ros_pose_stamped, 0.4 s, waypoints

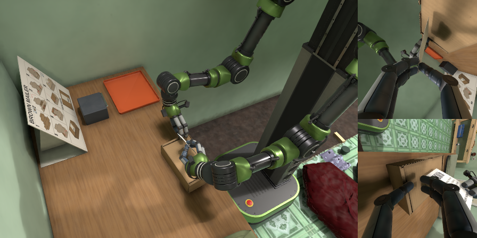R 536 -87 91, -6 74 -67, -5 66 75, 13, tips 0 -16 146, 12 14 147, -12 14 147. L 565 20 168, -27 -91 -32, 83 -6 -56, 0, tips 0 10 144, 12 -4 146, -12 -4 146. Base. Camera 915 513 1019, -34 -56 -76, -88 46 5
right_pose: {position: {x: 0.5356, y: -0.0867, z: 0.0906}, orientation: {x: 0.036, y: -0.912, z: -0.409, w: 0.016}}
right_gripper: {position: 0.0131}
right_thumb: {thumb_x: 0.0000, thumb_y: -0.0162, thumb_z: 0.1459}
right_index: {index_x: 0.0115, index_y: 0.0140, index_z: 0.1467}
right_middle: {middle_x: -0.0115, middle_y: 0.0141, middle_z: 0.1469}
left_pose: {position: {x: 0.5646, y: 0.0202, z: 0.1676}, orientation: {x: 0.471, y: 0.661, z: -0.553, w: 0.187}}
left_gripper: {position: 0.0000}
left_thumb: {thumb_x: 0.0000, thumb_y: 0.0100, thumb_z: 0.1443}
left_index: {index_x: 0.0115, index_y: -0.0041, index_z: 0.1457}
left_middle: {middle_x: -0.0115, middle_y: -0.0040, middle_z: 0.1462}
base: {forward: 0.0000, left: 0.0000, turn_left: 0.000}

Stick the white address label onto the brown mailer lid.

right_pose: {position: {x: 0.5355, y: -0.0869, z: 0.0858}, orientation: {x: 0.035, y: -0.912, z: -0.408, w: 0.017}}
right_gripper: {position: 0.0270}
right_thumb: {thumb_x: 0.0000, thumb_y: -0.0301, thumb_z: 0.1489}
right_index: {index_x: 0.0115, index_y: 0.0146, index_z: 0.1469}
right_middle: {middle_x: -0.0115, middle_y: 0.0142, middle_z: 0.1468}
left_pose: {position: {x: 0.5583, y: 0.0196, z: 0.1655}, orientation: {x: 0.478, y: 0.655, z: -0.554, w: 0.188}}
left_thumb: {thumb_x: 0.0000, thumb_y: 0.0062, thumb_z: 0.1428}
left_index: {index_x: 0.0115, index_y: -0.0008, index_z: 0.1445}
left_middle: {middle_x: -0.0115, middle_y: -0.0004, middle_z: 0.1449}
base: {forward: 0.0001, left: -0.0001, turn_left: -0.001}
